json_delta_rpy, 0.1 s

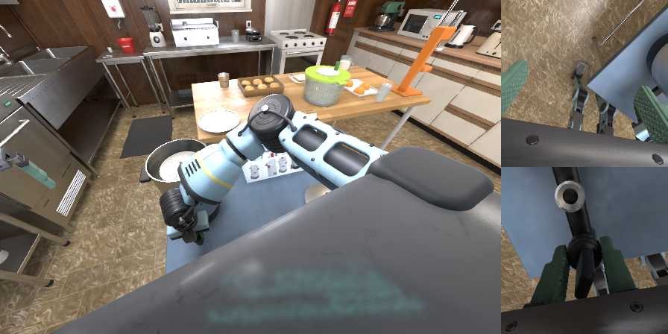R 357 33 137, 1 0 -100, -19 -98 0, 32. L 486 331 410, -2 0 -100, 31 -95 0, 110. Base. Head -27 47. Camera 87 -36 718, 60 -30 -74, -45 -89 0

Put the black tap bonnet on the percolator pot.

{"right": {"position": {"x": 0.1, "y": 0.1, "z": -0.4}, "rotation": {"roll": 0.0, "pitch": 0.0, "yaw": -0.7}, "grip": 0.24}}
